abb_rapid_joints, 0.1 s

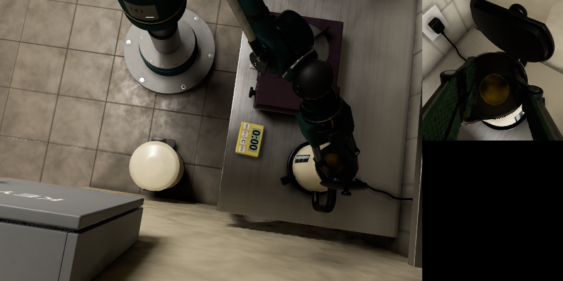R joints -48 19 127 -2 46 17, 660 693 234, 48 50 -72, 58 -80 -17, 52. Torso joints 176. Camera 751 362 1136, -11 -1 -99, -15 99 0
MoveAbsJ [-48.2,19.0,127.4,-2.3,46.2,17.1], vmax, fine, tool0;
g_MoveTo 52.3;
Set_torso [176.3];

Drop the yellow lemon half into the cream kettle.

g_MoveTo 58.9;
